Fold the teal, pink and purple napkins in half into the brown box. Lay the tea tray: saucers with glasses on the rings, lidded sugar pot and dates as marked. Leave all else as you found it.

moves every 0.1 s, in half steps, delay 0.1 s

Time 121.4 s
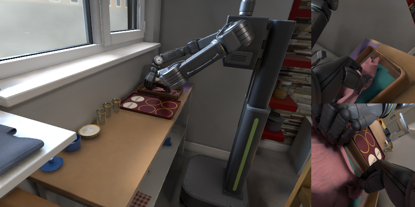C526 R492624563479596518474512404000t516540600i516548606m504532602r489539602l477540592e571554600 L526624551501598518466517408000t517463601i518452606m503464604r489462603l477461592e523566451

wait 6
R501498498 L503498500
hold
hold
Rt499505498i501487495m500501500 L503498500i499510496m501502498r500499500l499499500
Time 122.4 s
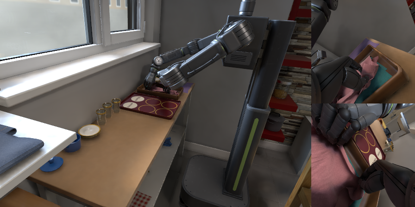C526 R491625563479596518474512404000t516540600i516548606m504532602r489539602l477540592e571554599 L526625551501598518466517408000t517463601i518452606m503464604r489462603l477461592e523566451

Rt498500501i501491497m499507502r500504500l499504500 Lt497498501i500507498m500497500r500496500l499496500
Rt497492503i501499499m499514503r500507500l499509500 Lt496506503i500501499m499489501r500491500l499491500
Rt496490504i500501499m499515503r500510500l500510500 Lt496508503i500499500m500488501r500490500l500490500
Rt497489503m500514502l500507500 Lt496508502m501489500l500492500
Rt499494502m500506501r500505500l500504500 Lt498504501i500498500m501495500r500496500
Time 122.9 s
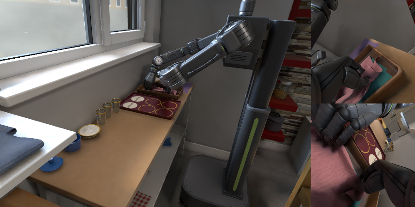C526 R491625563479596518474512404002t513532604i517548605m503546605r489547602l477549592e571554599 L526625551501598518466517408004t514469604i518452605m503453605r489453602l476452592e523566451

Rt500496500i500503500m500504500r500505500l500504500 Lt499504500i500497500m500496500r500496500l500496500
R503496500t500498500 Lt500502500
Rr500502500
hold
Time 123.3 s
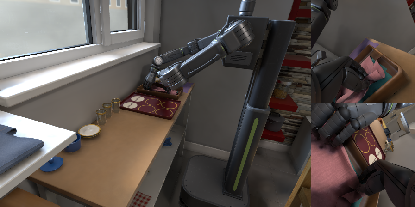C526 R491625563479596518474512404011t513527604i518551605m503551605r489552602l477553592e571554599 L526625551501598518466517408012t512473604i518449605m503448605r489448602l476447592e523566451

Rt500497500i500503500m500503500r500502500l500503500 L503496500t500503500i500497500m500498500r500497500l500497500
hold
Rr500502500 Lm500498500
hold
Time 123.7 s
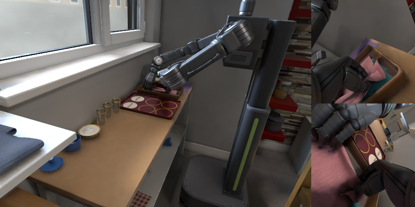C526 R491624563479596518474512404017t513525605i518554605m503554605r489554602l477556592e571554600 L526624551501598518466517408017t512476604i518446605m503446605r489446602l476444592e523566451

R502496497t500498500i500502500m500502500r500502500l500502500 L502498497t501502500i500498500m500498500r500498500l501498500
R501492496m500501500 L502494494
R498488493m500502500r500502500 L502490491m500498500l500498500
R496484492m500501500 L501484488t500501500
R496482489t500499500i500501500l500501500 L501482486i500499500r500499500
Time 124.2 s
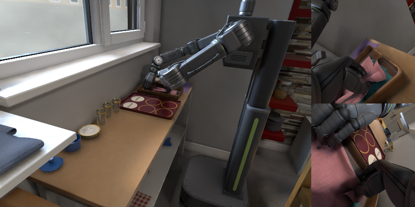C526 R491623563479596518474512404020t512523604i518556605m503556605r489557602l477558592e570553600 L526623550501598518466517407021t513477604i518444606m503444605r489444602l477442592e522565450

R497478488499502502500 L502478484
R497476488496504502500 L501476483
R498472486492506504500 L502472481
R498468486488508506500 L502470478
